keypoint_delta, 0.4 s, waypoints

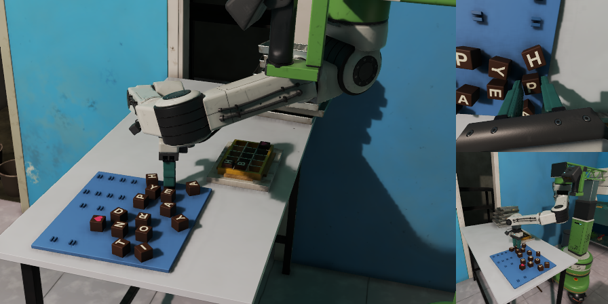R -121 770 1388, 0 100 0, -4 0 100, 34. Base. Camera 811, 2 45 90, 100 -4 0

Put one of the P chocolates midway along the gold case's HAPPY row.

R500492500499501507500501493 B500500500
